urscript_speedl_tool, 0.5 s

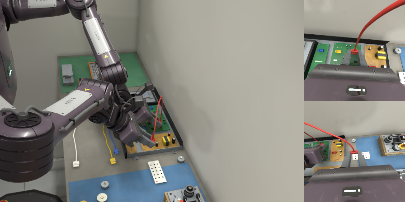R 39 651 682, 68 71 19, 27 0 -96, 21. L 75 734 872, 68 71 19, 27 0 -96, 21. Base. Camera 774, 4 59 81, 100 -7 0

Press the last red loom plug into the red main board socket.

speedl(in_tool([0.000, 0.000, -0.001, 0.00, 0.00, 0.00]), a=5) # right
rq_move(255) # right
speedl(in_tool([-0.020, 0.000, 0.018, 0.00, 0.00, 0.00]), a=5) # left
rq_move(255) # left
set_base([0.000, 0.000, 0.000])
